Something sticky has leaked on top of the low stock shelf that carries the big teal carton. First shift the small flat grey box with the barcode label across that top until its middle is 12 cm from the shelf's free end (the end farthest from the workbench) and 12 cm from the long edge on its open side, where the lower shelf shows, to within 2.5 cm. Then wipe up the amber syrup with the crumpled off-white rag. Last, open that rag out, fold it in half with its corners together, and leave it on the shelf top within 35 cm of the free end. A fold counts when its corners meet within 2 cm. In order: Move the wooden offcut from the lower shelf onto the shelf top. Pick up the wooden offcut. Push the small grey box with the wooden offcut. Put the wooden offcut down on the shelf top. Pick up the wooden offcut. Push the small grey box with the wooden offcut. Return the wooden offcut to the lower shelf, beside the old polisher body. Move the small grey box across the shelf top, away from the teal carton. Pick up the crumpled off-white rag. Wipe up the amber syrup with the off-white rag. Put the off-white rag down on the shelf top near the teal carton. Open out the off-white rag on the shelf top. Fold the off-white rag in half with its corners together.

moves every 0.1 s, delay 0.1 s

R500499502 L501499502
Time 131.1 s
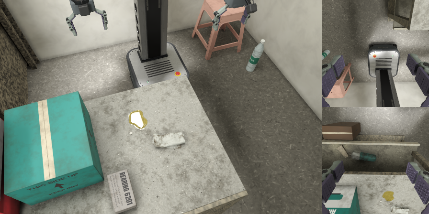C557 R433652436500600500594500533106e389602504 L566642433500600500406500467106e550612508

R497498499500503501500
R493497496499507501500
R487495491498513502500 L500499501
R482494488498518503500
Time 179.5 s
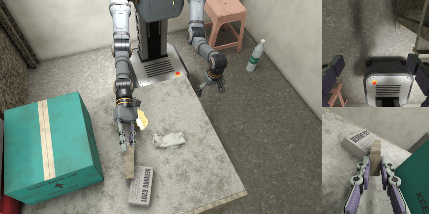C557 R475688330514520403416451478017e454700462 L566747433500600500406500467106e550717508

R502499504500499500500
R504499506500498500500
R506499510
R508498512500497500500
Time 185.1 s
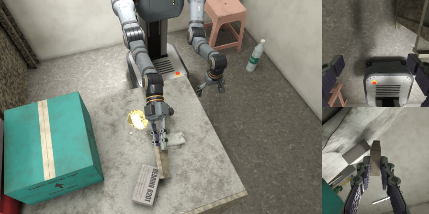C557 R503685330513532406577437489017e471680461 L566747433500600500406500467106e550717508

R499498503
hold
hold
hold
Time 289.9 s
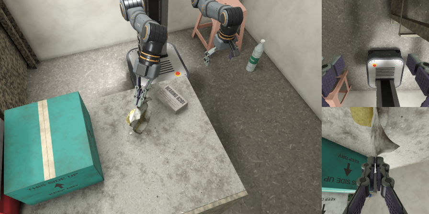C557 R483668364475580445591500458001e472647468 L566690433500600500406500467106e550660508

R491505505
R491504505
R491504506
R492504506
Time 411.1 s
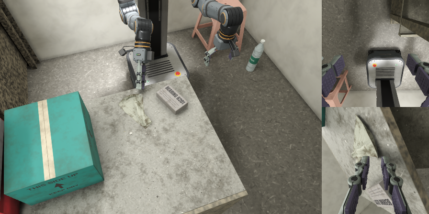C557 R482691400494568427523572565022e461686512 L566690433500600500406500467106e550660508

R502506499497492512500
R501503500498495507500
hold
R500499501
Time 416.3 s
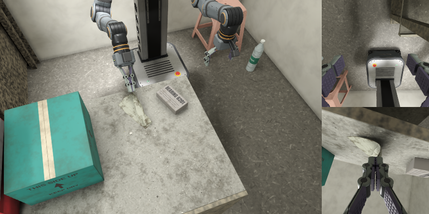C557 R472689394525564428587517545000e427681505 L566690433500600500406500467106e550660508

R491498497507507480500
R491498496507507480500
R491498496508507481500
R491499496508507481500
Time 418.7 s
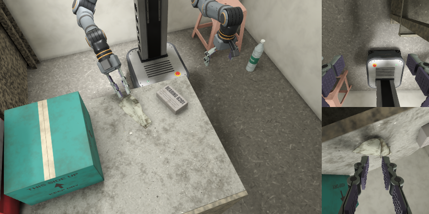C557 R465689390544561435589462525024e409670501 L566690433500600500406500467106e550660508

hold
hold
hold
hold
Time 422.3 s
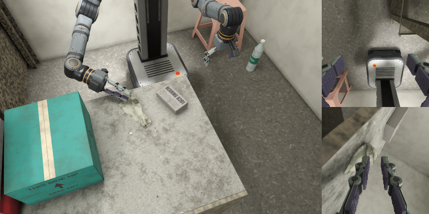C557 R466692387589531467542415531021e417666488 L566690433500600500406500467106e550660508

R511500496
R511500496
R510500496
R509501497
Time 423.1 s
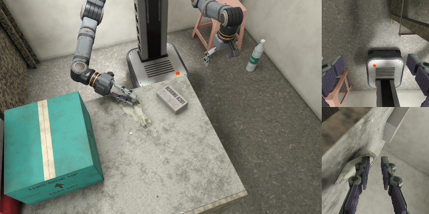C557 R472693384589531466541414531021e422667485 L566690433500600500406500467106e550660508

R500499501499500500479
hold
hold
hold
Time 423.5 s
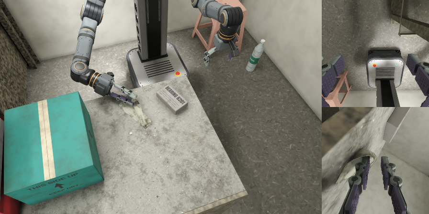C557 R472693384589530466541414531021e422667485 L566690433500600500406500467106e550660508

R501498502
hold
hold
hold
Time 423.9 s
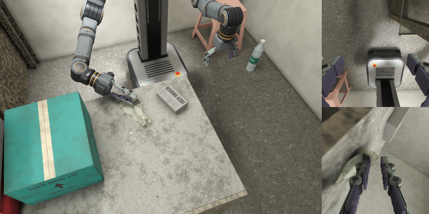C557 R472693384589530466541414532016e422667485 L566690433500600500406500467106e550660508

hold
hold
hold
hold
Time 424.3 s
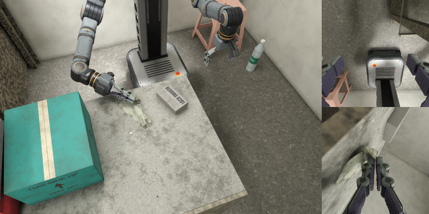C557 R472693384589530466541414531001e422667485 L566690433500600500406500467106e550660508

hold
hold
hold
hold
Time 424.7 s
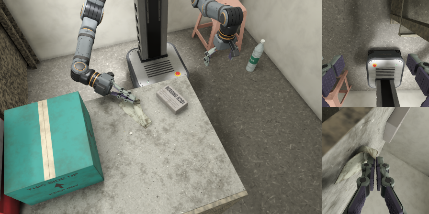C557 R472693384589530466541414531001e422667485 L566690433500600500406500467106e550660508

R498498502500504502500
R496497504499507503500
R494495505499511504500
R493494506499512503500
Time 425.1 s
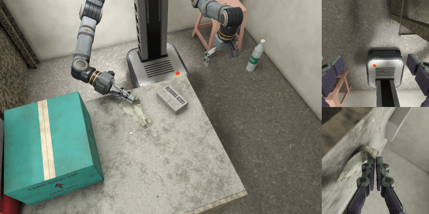C557 R471693385586533461545416529001e420668487 L566690433500600500406500467106e550660508

R493495505500512502500
R493496505500512502500
R493497503500512502500
R493497503501512502500
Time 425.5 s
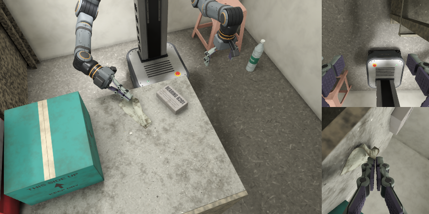C557 R469692386578535449552417522001e414670495 L566690433500600500406500467106e550660508

R493498502502513501500
R493499502503513500500
R493500501504514499500
R493500500506514497500
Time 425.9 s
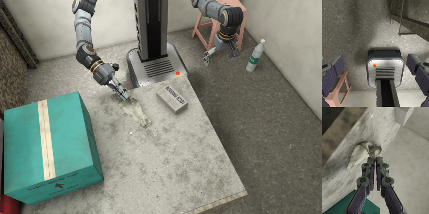C557 R466692386569538438555417511001e409670501 L566690433500600500406500467106e550660508

R493500499507514496500
R493500499507514495500
R494501499507513495500
R495502499507513494500
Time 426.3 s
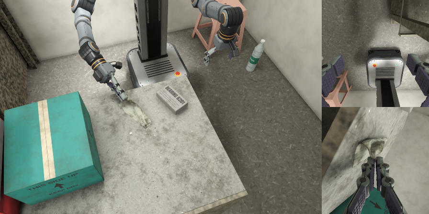C557 R463692386560540430552414495001e407670504 L566690433500600500406500467106e550660508

R496502498507512494500
R496503498506512493500
R496503498506511493500
R497503499506511492500
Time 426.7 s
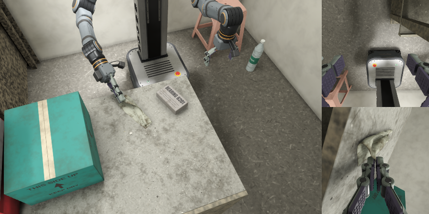C557 R462693385552542425543412481001e408671505 L566690433500600500406500467106e550660508

R498503499506510493500
R498503499505508493500
R499502499503505496500
hold
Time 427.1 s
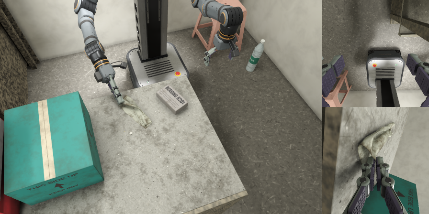C557 R461695384547543423532410470001e409672506 L566690433500600500406500467106e550660508

hold
hold
hold
hold
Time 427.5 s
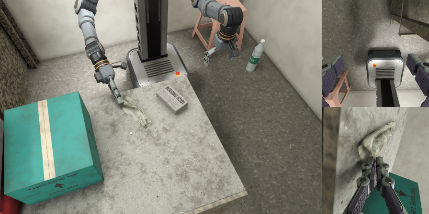C557 R461695383546543422531410469001e410673506 L566690433500600500406500467106e550660508

hold
R500497502500500500516
R500496502
R500495502
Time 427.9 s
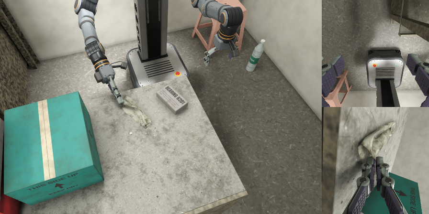C557 R461695384547543423531410469001e410673506 L566690433500600500406500467106e550660508

R500496501
R500496502
R499497504
R498497506
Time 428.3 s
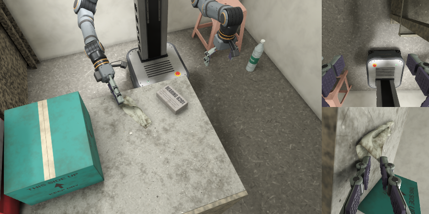C557 R460694384547543423531410469017e409672506 L566690433500600500406500467106e550660508

R496497508
R495496510
R495496511
R496494510498496505500
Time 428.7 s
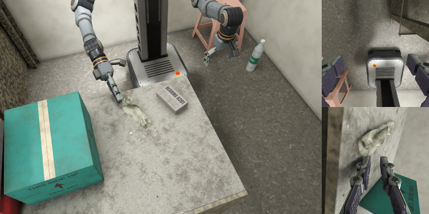C557 R459694386546543423531410469017e406671507 L566690433500600500406500467106e550660508

R498491507496491510500
R499489504495488515500
R500488502495487517500
R501488502495487517500
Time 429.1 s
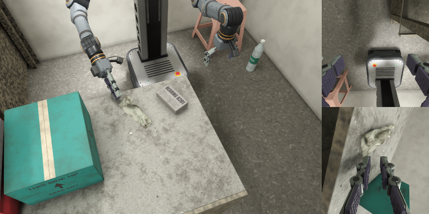C557 R458691388549545425545414477017e401667507 L566690433500600500406500467106e550660508

R501488502495486517500
R501489502495486517500
R502489501495486516500
R504491501495486516500
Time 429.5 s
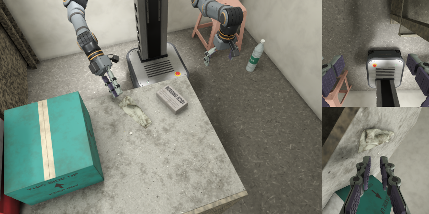C557 R458687389551551431565425492017e400664504 L566690433500600500406500467106e550660508

R505492500494486515500
R507494500494485515500
R507495499494485514500
R509497499494484514500
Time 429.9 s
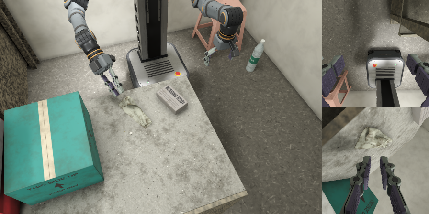C557 R460685388553556436578438510017e402664501 L566690433500600500406500467106e550660508

R509498499494484513500
R510498500493484514500
R510498500493484514500
R510498499493484514500
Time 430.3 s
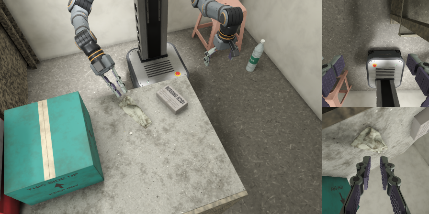C557 R463685387555561442583453530017e406666497 L566690433500600500406500467106e550660508

R509498499494484514500
R509498499494485514500
R509498499494484514500
R510498499494484514500
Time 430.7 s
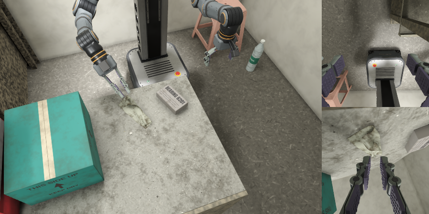C557 R466685387555566448582471549017e412667493 L566690433500600500406500467106e550660508

R509498499494484514500
R510498499494485513500
R509498499493485513500
R508498499494487512500
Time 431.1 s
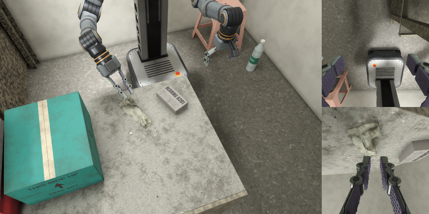C557 R470685386553571454574488567017e419668488 L566690433500600500406500467106e550660508

R506499500495489510500
R504498501
R502498501499497503500
R501498501
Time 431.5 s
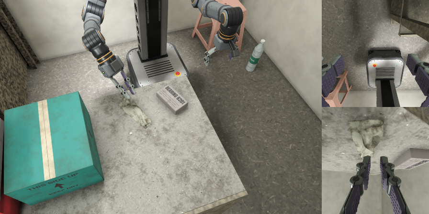C557 R471685385551574456566500575017e423668486 L566690433500600500406500467106e550660508

hold
hold
R501500499501497502500
R501502496503494504503
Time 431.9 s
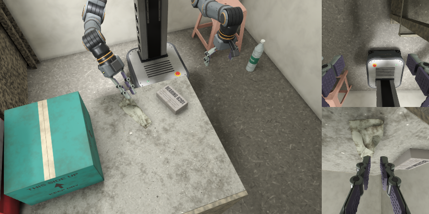C557 R472684385551574456565500576017e424668485 L566690433500600500406500467106e550660508

R502503492505491507500
R503504490506489509500
R504504489506488510500
R504505490506487511500
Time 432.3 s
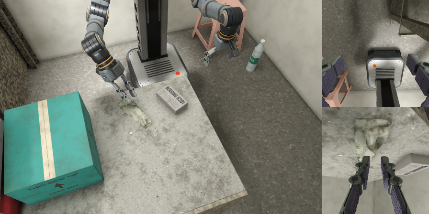C557 R472686382549581467556500583020e430665479 L566690433500600500406500467106e550660508

R503505492506487511500
R503506494506487511500
R501506497505489509500
R501505500503491507500
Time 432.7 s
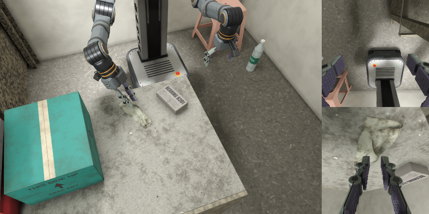C557 R473689379542589481542500591020e440656470 L566690433500600500406500467106e550660508

R500502502501494505500
hold
hold
hold
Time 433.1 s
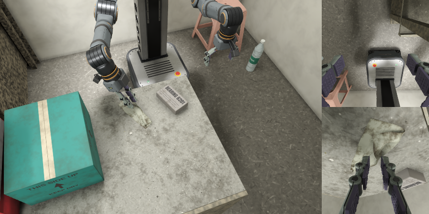C557 R473690379538591486535500594020e444652467 L566690433500600500406500467106e550660508

R502500501500501500503
R504501502
R506503502
R506504502
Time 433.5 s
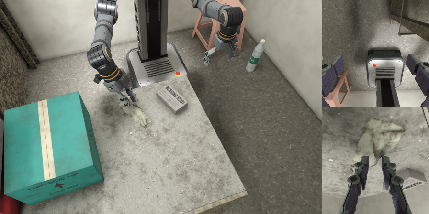C557 R474691379538591485536500593023e444652467 L566690433500600500406500467106e550660508

R506506502
R505506501
R503505501
R502503500
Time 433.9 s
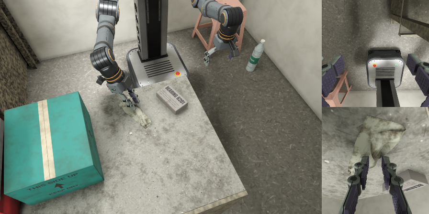C557 R476693379538591485536500593023e445653467 L566690433500600500406500467106e550660508

R501501501
hold
hold
R500499502500500500476
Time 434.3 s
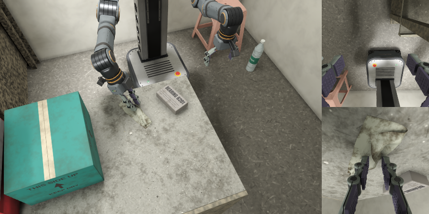C557 R476694378538591485536500593023e446653467 L566690433500600500406500467106e550660508

hold
hold
hold
hold
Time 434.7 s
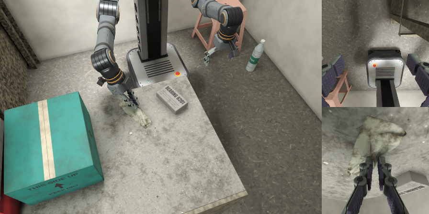C557 R476694378538591486536500593002e446653467 L566690433500600500406500467106e550660508

hold
hold
hold
hold
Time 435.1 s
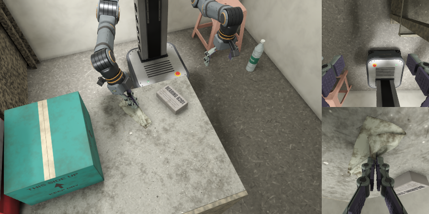C557 R476694378538591486536500593001e446653467 L566690433500600500406500467106e550660508

hold
hold
R499497501501503500500
R497496499501506499500
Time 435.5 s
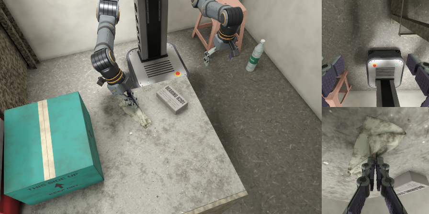C557 R476694378538591486536500593001e446653467 L566690433500600500406500467106e550660508

R494494498502509499500
R493494497502511499500
R492494497503513499500
R491496497503514498500
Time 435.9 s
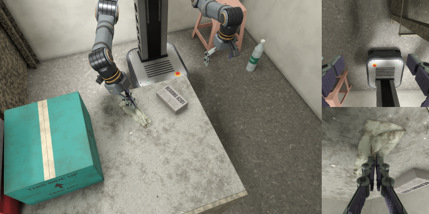C557 R474693377537591484546497589001e445652467 L566690433500600500406500467106e550660508

R491498497504514498500
R490501497504513497500
R491502497503512498500
R492502498502511498500
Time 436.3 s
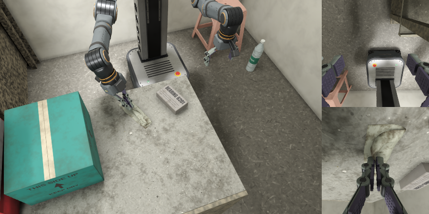C557 R470693375537591482560491580001e443651467 L566690433500600500406500467106e550660508

R495502499502510498500
R496501499502508498500
R498501500
hold
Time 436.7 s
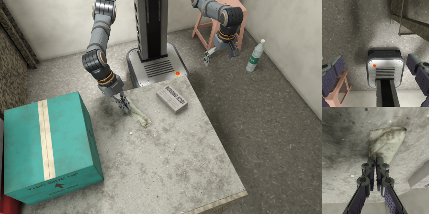C557 R468694374537591480568488572001e442651467 L566690433500600500406500467106e550660508

hold
hold
hold
hold
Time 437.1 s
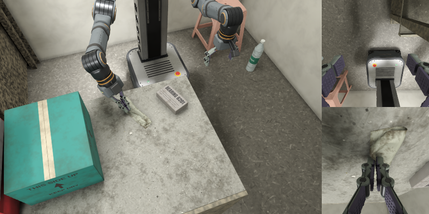C557 R468694374537591480569488572001e442651467 L566690433500600500406500467106e550660508

hold
hold
R502496503499500501500
R503494504498500502500
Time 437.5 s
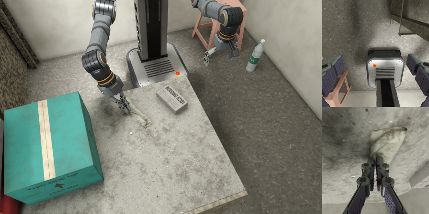C557 R468694374537591480569488572001e442651467 L566690433500600500406500467106e550660508

R506491505497500503500
R507490505497500503500
R508490506497500503500
R509490507497500503500
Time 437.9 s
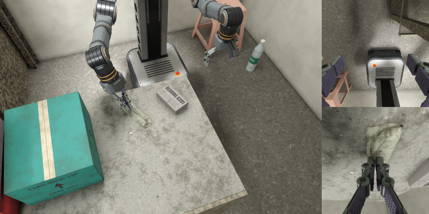C557 R470692375534591477569492572001e442654468 L566690433500600500406500467106e550660508

R509492507497500503500
R510492506497500503500
R509493506497500503500
R508494505
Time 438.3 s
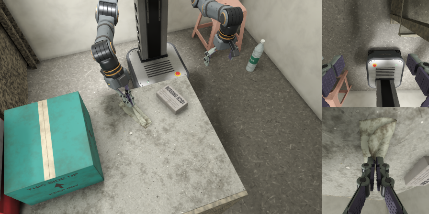C557 R473689377531591474569498572001e443657470 L566690433500600500406500467106e550660508

R505496504498500501500
hold
hold
hold
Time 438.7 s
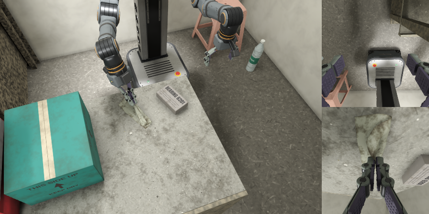C557 R475688378530591472569500572001e444659471 L566690433500600500406500467106e550660508

hold
hold
R499498501499504502500
R498498500497509504500
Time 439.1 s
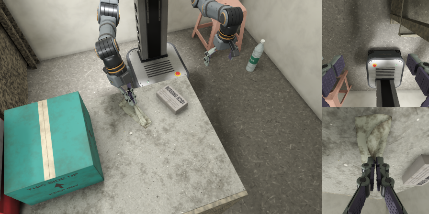C557 R474688378530591472569500572001e444659471 L566690433500600500406500467106e550660508

R497499499495514507500
R497499498494517509500
R496499497494518509500
R495498497493519509500
